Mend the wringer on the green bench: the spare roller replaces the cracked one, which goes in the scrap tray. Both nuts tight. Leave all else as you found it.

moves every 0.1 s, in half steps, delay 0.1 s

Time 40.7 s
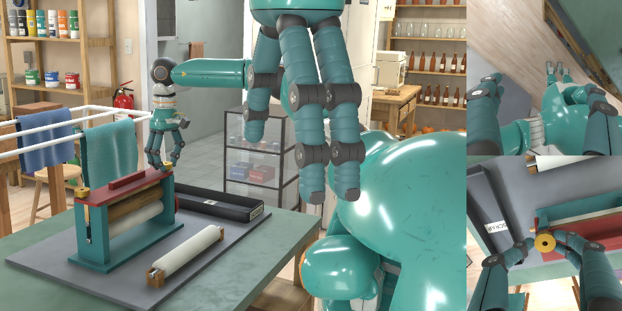C515 R459590554500600500438500421029t500477646i512522647m488522647e531533535 L511522338500600501473499596126t500575645i512426647m488426647e557500291

R500500500500488500500t500512496i500489497m500490497
R500500500500450500500t500525489i500480492m500481492
R501500502500408500500t500528487i500478491m500480491
R500498500500388500500t500524490i500481493m500483493
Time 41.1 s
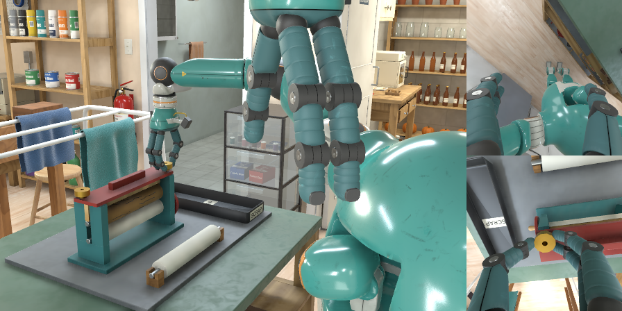C515 R459590554500600500452500412024t500478645i512520647m488520647e531533535 L510522338500600501473499596126t500575645i512426647m488426647e557500291

R500498500500384500500t500524490i500480493m500481493
R500498500502382499500i500480492
R500498500502382499500t500525489i500479492m500480492
R500498500500382500500t500528486i500476490m500477490e501506502
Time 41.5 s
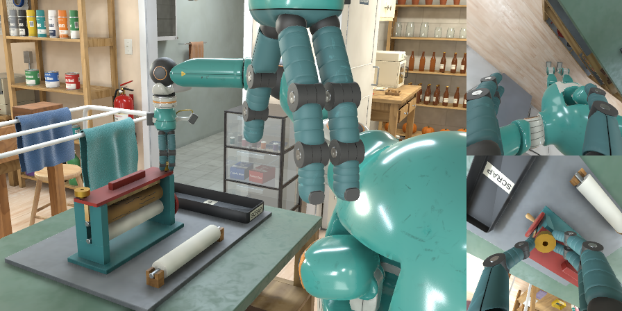C515 R459590554500600500533500406024t500479645i512520647m488520646e531533535 L510522338500600501473499596126t500575645i512426647m488426647e557500291

R500498500500382500500t500531484i500474489m500475489
R500498500501384502500t500533483i500473488m500474489
R500498500501384502500t500528487i500477491m500478491
R502498499500382500500t500526488i500478491
